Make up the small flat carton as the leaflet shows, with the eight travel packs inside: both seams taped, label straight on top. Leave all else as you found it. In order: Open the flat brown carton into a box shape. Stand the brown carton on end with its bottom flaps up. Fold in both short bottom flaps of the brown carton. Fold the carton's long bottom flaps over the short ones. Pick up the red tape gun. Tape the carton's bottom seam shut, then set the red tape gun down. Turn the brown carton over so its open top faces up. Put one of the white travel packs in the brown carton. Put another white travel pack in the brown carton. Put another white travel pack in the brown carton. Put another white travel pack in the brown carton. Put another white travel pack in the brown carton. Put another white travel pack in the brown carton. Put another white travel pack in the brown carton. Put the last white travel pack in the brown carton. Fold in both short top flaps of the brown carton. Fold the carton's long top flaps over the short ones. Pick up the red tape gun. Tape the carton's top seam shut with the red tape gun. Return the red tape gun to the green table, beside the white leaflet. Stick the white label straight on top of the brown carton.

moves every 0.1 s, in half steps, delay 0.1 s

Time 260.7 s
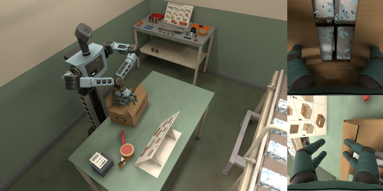C546 R463773492540590483418544536048t518467631i519531630m481531631r481468631e378695470 L435802529504600497460499408112t519586619i519416620m481415620r481587619e470717590

R491560505519500547500t500495500i500514500m500514500r500494500 Lt500501499m500498499
R493554505521500548500t500494500i500515499m500516499r500493500 Lt500502498i500497498m500497498r500502499
R494556504521500548500t500494500i500514499m500515499r500494500 L501494503501500498500t500505496i500495496m500495496r500505496
R498558504521500548500t500493500i500516498m500516498r500493500 L503456504502500501500t500506496i500493495m500494495r500507495
R499564502521500548500t500494500i500514499m500515498r500493500 L505412503t500505496m500495496r500506495
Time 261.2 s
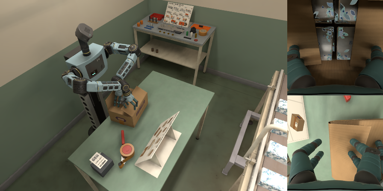C546 R461786492507600496409508541074t518458631i519547631m481546631r481459631e389707472 L436802529504600498460499409112t519590616i519410617m481410616r481588617e470716591

R501568503523500549500t500495500i500511499m500513498r500494500 L505378503503500504500m500495496r500506495
R501568503522498546500m500509499 L505360504502500505500m500497498r500503498
R499552506515498532500i500502500m500504500 L501356507504500506500
R497532505i500499500m500499500 L492362512504500506500e495446529
Ri500495501m500496501 L464394527e491450522
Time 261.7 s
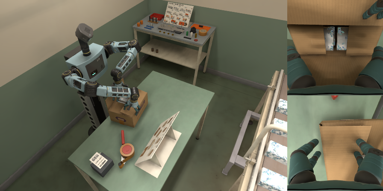C546 R461798493477597510411475539091t518452631i519559629m481560629r481452631e400721481 L437778529502600499460499408112t519592615i519406613m481405613r481595613e470706597

Ri500493501m500493501 L431430546e490458515
Ri500492502m500492502 L403462562e489466508
Ri500491502m500491502 L392486570e489474499
Ri500490502m500490502 L408512562e490488488
Ri500489501m500490501 L431538546e496500485
